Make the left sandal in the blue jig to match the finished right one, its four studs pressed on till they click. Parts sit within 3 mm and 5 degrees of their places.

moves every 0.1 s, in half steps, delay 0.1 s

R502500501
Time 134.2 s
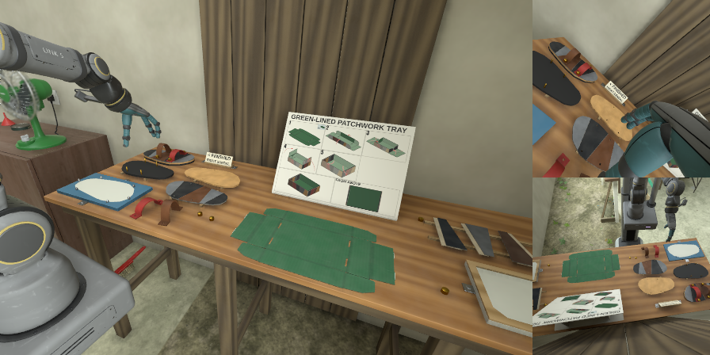C526 R412561434500600500547500588081t513490603i518589604m503590605e395501332

B505503505
B516509518
B529517532
B536522540
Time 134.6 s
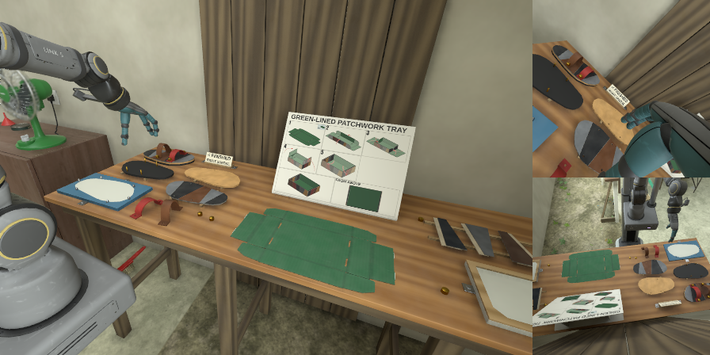C526 R407561441500600500543500590081t513490603i518589604m503590605e394501339

B534520537
B523513525
hold
hold
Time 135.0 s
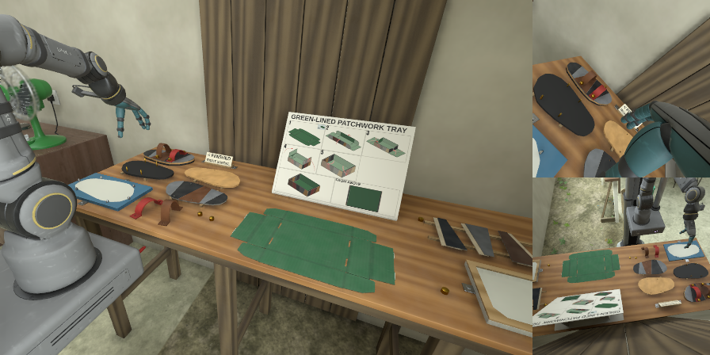C526 R397561455500600500536500593081t513490603i518589604m503590605e392501351

hold
hold
hold
hold
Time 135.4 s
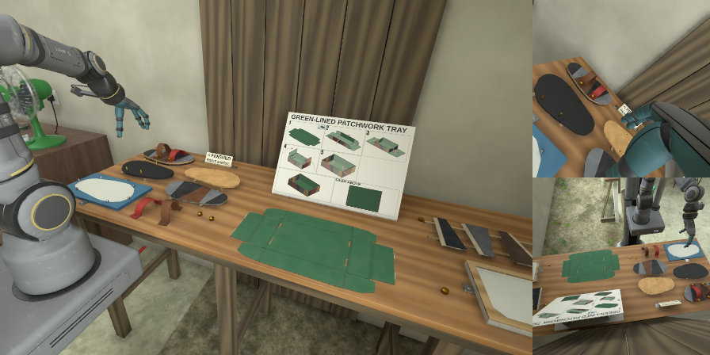C526 R398561453500600500536500593081t513490603i518589604m503590605e392501351

hold
Rt500499500i500501500
Rt500495498i500506497m500503498
Rt500488493i500514492m500510494
Rt499484489i500519487m500517489
Rt499484488m500517488
Ri500512490m500512491
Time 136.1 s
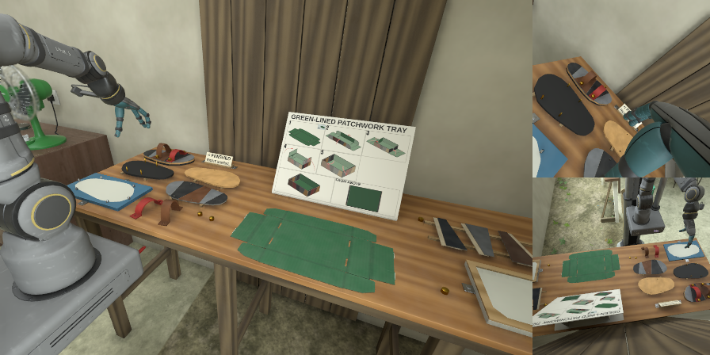C526 R398561453500600500536500593081t512477596i518603597m503601598e392501351

Ri500505495
Rt501498498m500503498
Ri500500499
R500504504
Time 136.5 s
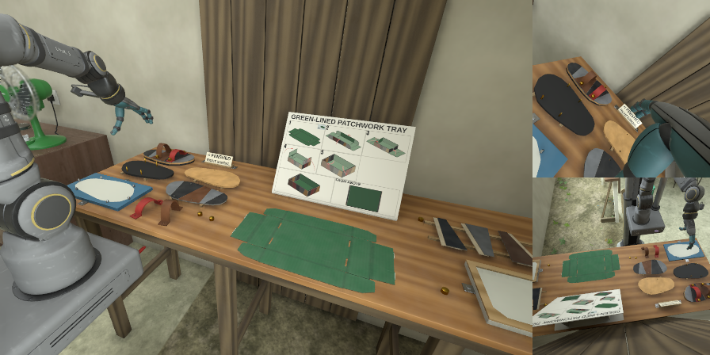C526 R398561453500600500536500593081t512469589i518610590m503611591e392501351

R497514514
R490532531499498497500
R482558553
R472582579498496495500
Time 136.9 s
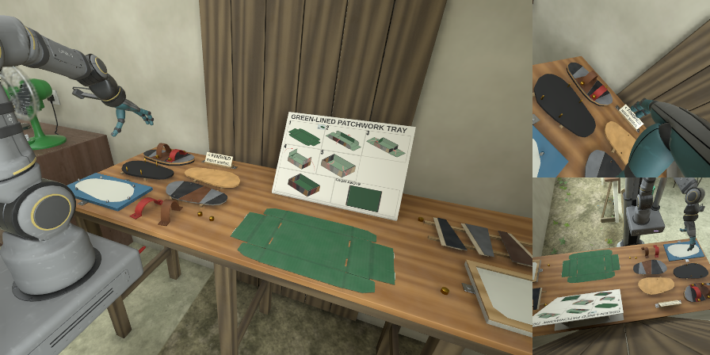C526 R396565457501600499536500593081t513469589i518610590m503611591e393501355

R461602607498496493500
R452614627497494490500
R446620642498494489500
R447624640498494489500
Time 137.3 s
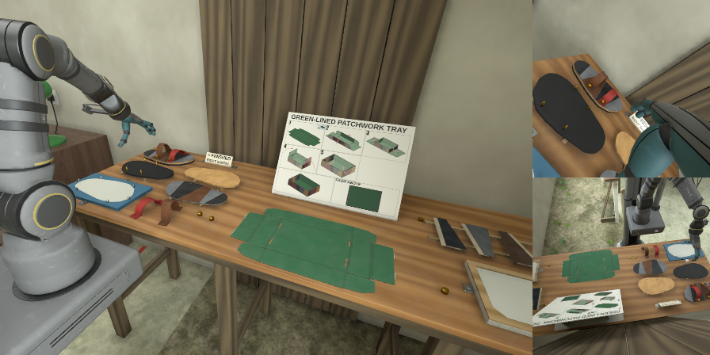C526 R390581474506600497533501594081t513469589i518610590m503611591e399506379

R451626629500494489500
R460622605
R470612579500496494500
R482592553
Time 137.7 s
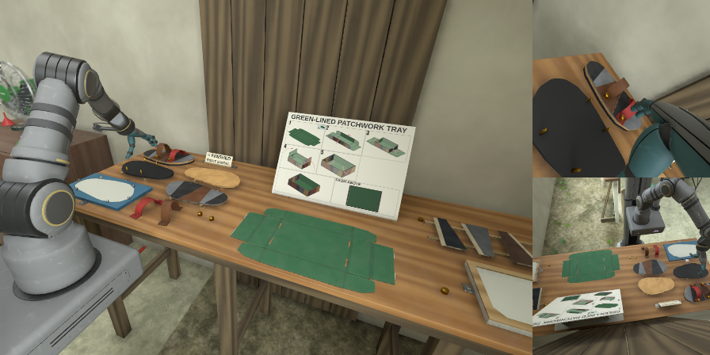C526 R383600492510599496531500595081t513469589i518610590m503611591e396520400

R490564531
R497540514
hold
hold
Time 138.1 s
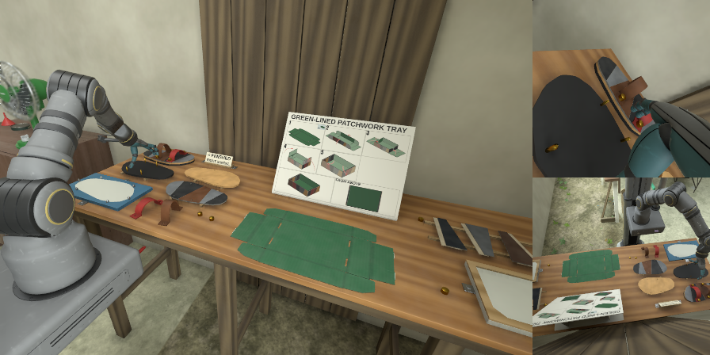C526 R381608496511599496530500595081t513469589i518610590m503611591e395526405

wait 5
R503498499
hold
hold
R503508499
R503520497501500498500
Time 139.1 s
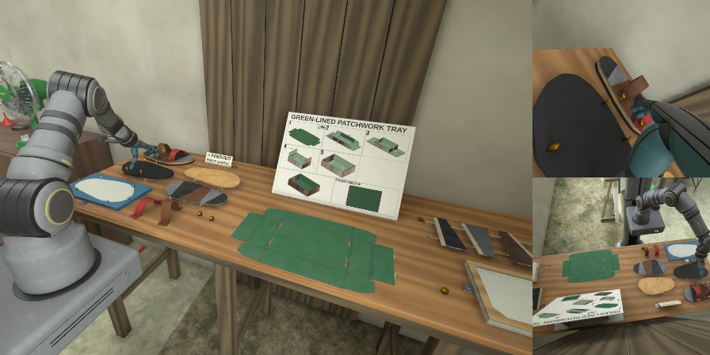C526 R381609496511599497530500595081t513469589i518610590m503611591e394526405

R503532497
R503536499
R503538499
R502536501
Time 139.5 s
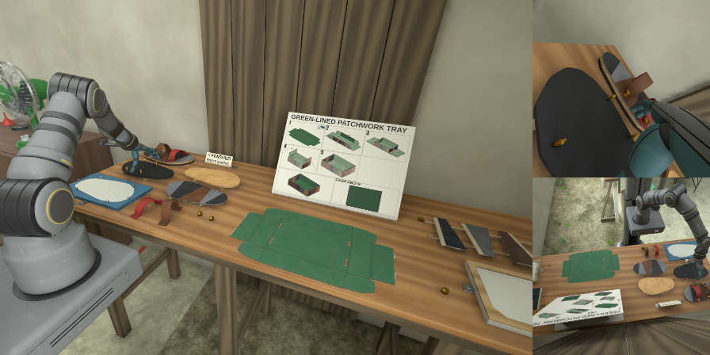C526 R382613495512599497530499595081t513469589i518610590m503611591e393528407

R503526499
hold
hold
hold
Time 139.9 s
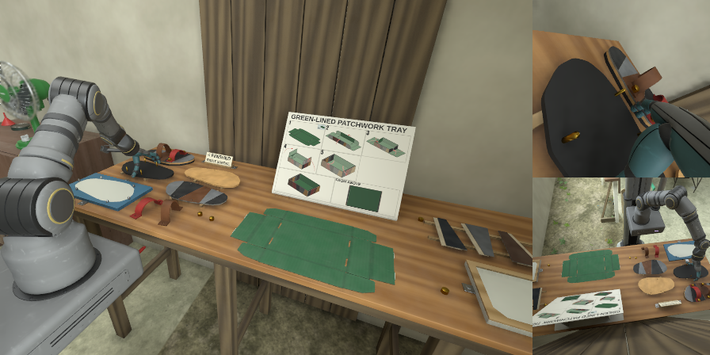C526 R382617495512599497530499595081t513469589i518610590m503611591e393530408

hold
R500500500t500505505i500495505m500494505
R498498499t500510509i500489509m500488509
Rt500511509i500488509m500487509
Rt500505504i500495503m500497501
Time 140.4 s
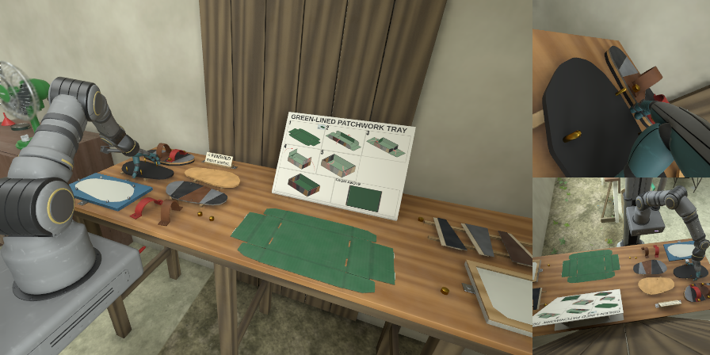C526 R382617495512599497530499595081t512473594i518604595m503603597e392530407

Rt501501499i500499500m500503497
Ri500499499
Rt501505502i500495503m500499501
R500496500i500495503
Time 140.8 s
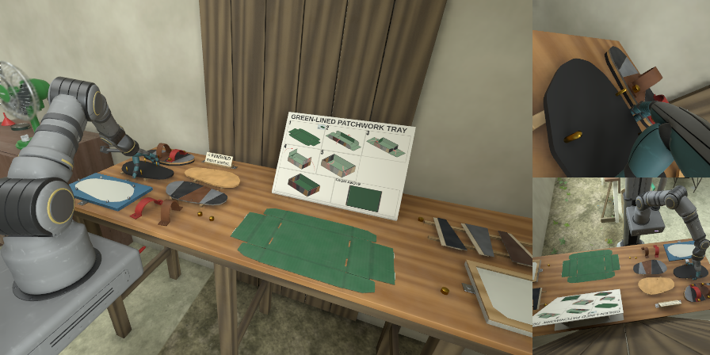C526 R382617495512599497530499595081t512473593i518604595m503603596e392530407

Rt500505504m500497502
R502496501
R502496501t500503502
Rt500504502i500495502m500499500
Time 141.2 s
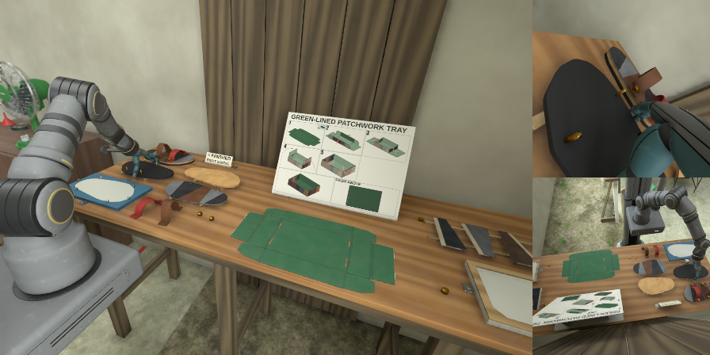C526 R381617495512599497530499595081t512475595i518603596m503601598e392530407

Ri500495503
hold
Rt500505502i500494503m500499501
hold
Rt500506503i500492504m500498502
hold
R500496500t499506503i500490505m500496501
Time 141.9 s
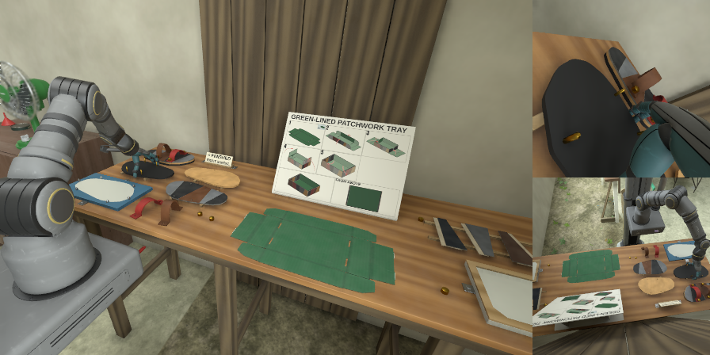C526 R381617496512599497530499595081t512478596i518602597m503598600e392529407

hold
Rt500508504i499490505
Rt500509505i499489505
R503498499t500510505m500497501
R503498499t500511505i499488505
Rt500513505m500496501
R503496499
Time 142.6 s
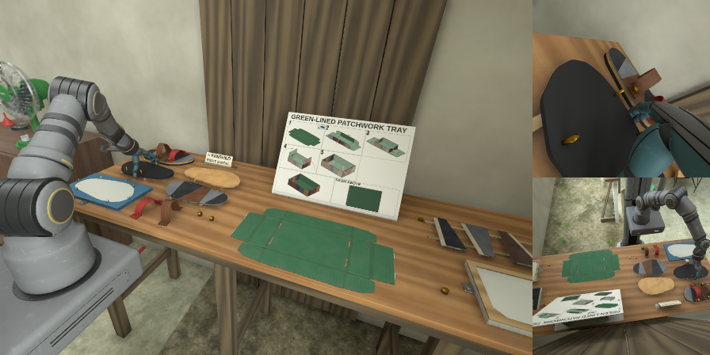C526 R381616496512599497530499595081t512478597i518601597m503598600e393529407

R503488499t501514505i499487505
R503476499t501515505i499486505m500495501
R501452498
R501434498500498500500t500516507i499485506m500494502
R500430496500490500500t499516507i499484506m500493502
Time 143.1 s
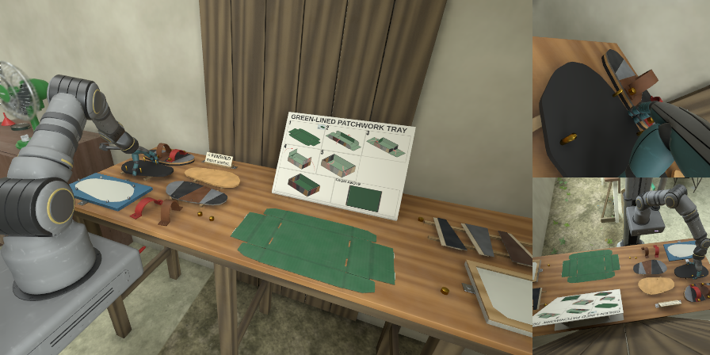C526 R381613495512599497530499595081t513479597i518601597m503598600e393527406

R497440490500480500500
R494460483500464500500
R492478476501450503500
R488490470499436502500
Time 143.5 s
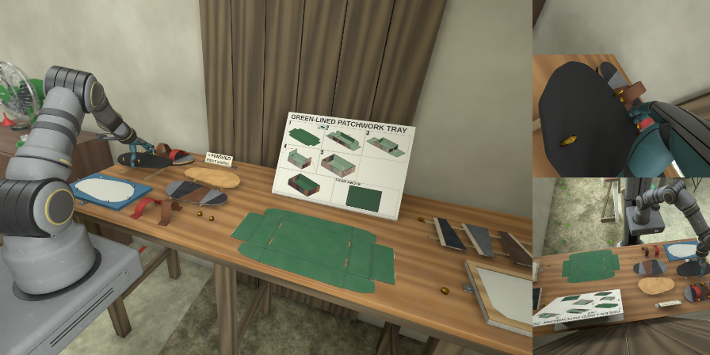C526 R381604494513599498519499598081t512478597i518600598m503597600e397522401

R484496464499424502500
R483498459499416502500
R483500459499410502500e607510483
R483498459501408503500e626532490
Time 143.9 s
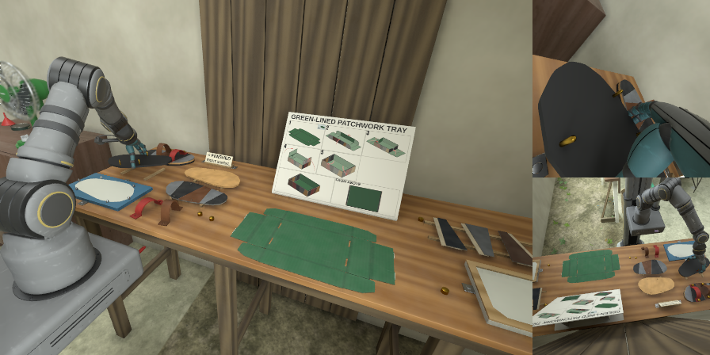C526 R378604489512599502479500598081t512478597i518600598m503597600e407519398

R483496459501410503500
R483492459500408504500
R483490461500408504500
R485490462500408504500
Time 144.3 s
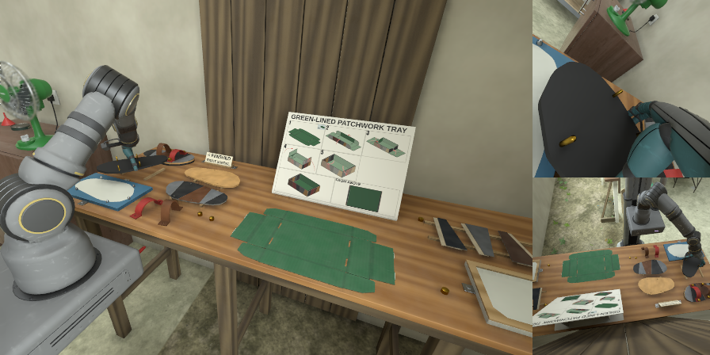C526 R376605483510599507441500581081t512478597i518600598m503597600e422525397

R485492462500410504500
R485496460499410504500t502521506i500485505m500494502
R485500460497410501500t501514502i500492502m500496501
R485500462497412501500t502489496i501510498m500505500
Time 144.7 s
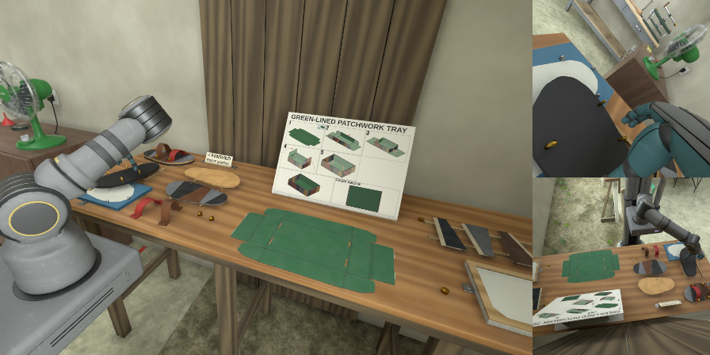C526 R373603477504599510410500544081t512494604i517585603m503591602e435539399

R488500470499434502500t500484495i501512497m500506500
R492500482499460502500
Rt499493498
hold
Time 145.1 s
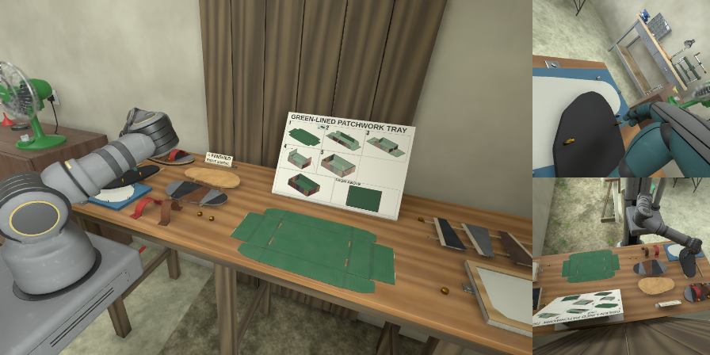C526 R371604472500600510400499506081t513486601i518594601m503595602e436548402

hold
hold
R501498503500506500500t500496498i500504498m500504498
R502498505500514500500t500491494i500510493m500510493
R505498510500528500500t498487491i500515489m500514489
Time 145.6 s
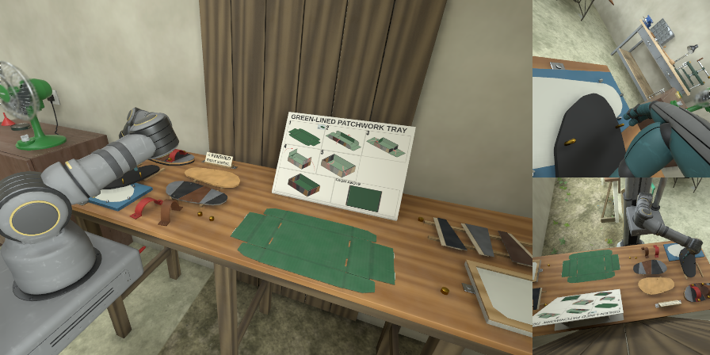C526 R370604472500600510400499505081t513482599i518596600m503597601e436548402

R505500515500542500500t498489491
R507502520500554500500t500494493
R507508522500560500500t501497496
R507514522500552500500
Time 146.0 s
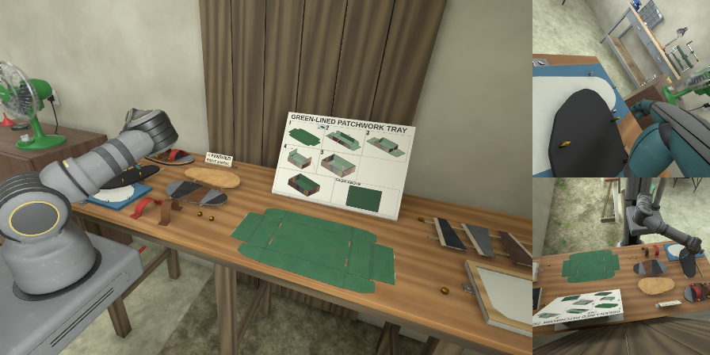C526 R371604475502600509404499526081t512470590i518610590m503610591e436543400

R504520517500542500500
R503520510500526500500
R502518505
hold
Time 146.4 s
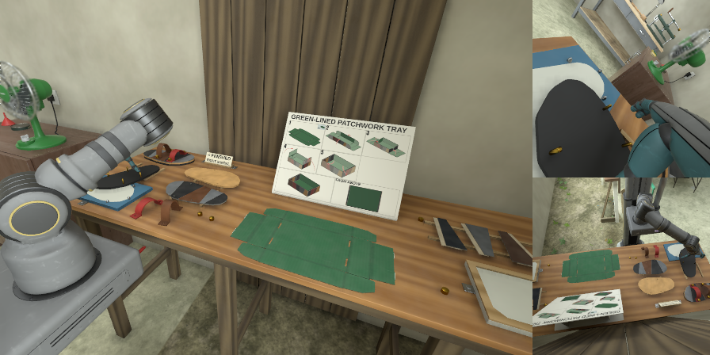C526 R371606477504600508411500546081t512469589i518610590m503610591e434539399

R502506501500502500500
hold
R501500498
hold
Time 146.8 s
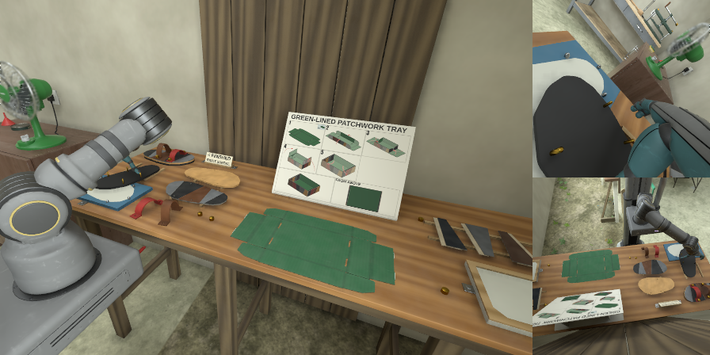C526 R372608477504600508412500548081t512469589i518610590m503610591e434539400

hold
R502510501
R504522501
R504532501
R502534501
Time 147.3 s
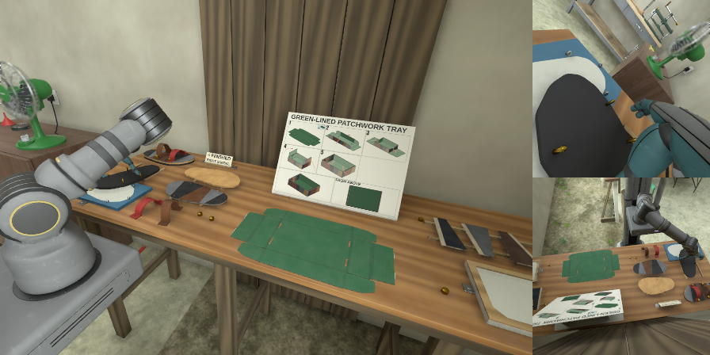C526 R372610477504600508412500548081t512469589i518610590m503610591e434539400

R503536499
R503534499
R503526499
hold
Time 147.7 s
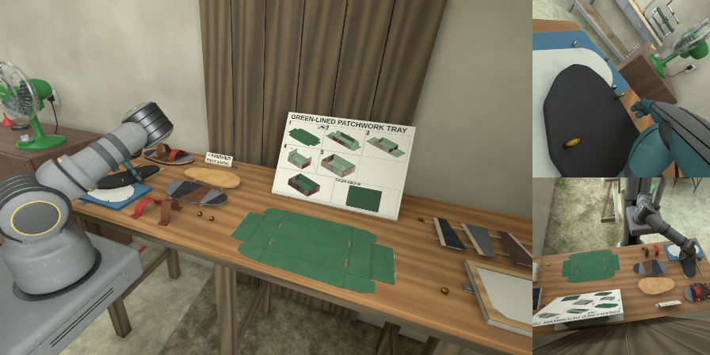C526 R372616477504600508412500548081t512469589i518610590m503610591e434542401

hold
hold
hold
Rt500502502i500497502m500498502
Rt500508507i500491507m500492507
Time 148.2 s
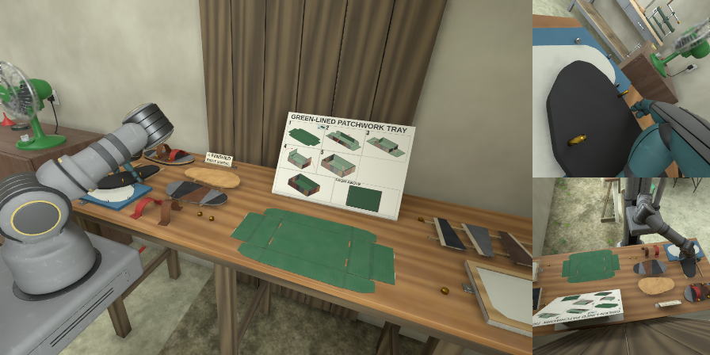C526 R372617477504600508412500548081t512469589i518610590m503610591e434542401

R500498500t500511509i500488509m500488509
Rt500508507i500489508m500488508
Rt500502502i500500499m500501498
Rt500501499i500499499m500504496
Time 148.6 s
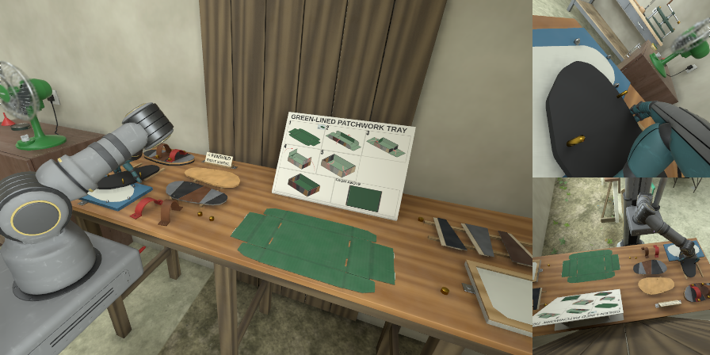C526 R372616477504600508412500548081t512473594i518604595m503600599e434542401

R502502501
Rt500505502i500495503m500498501
Rt500506504
hold
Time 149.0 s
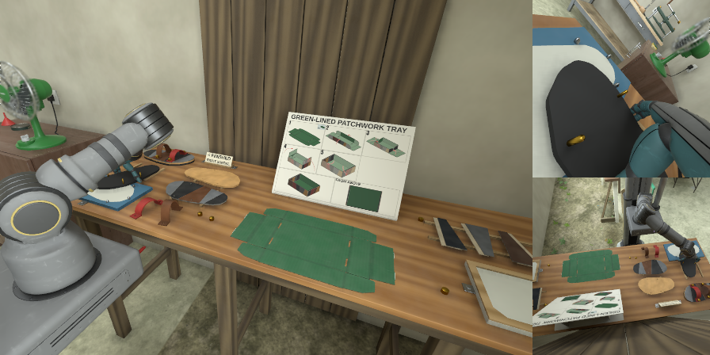C526 R372617477504600508412500548081t513474593i518604594m503602597e434542401

Rt500504503
R500500500
R500498500
R500496500i500494503
R500494500
hold
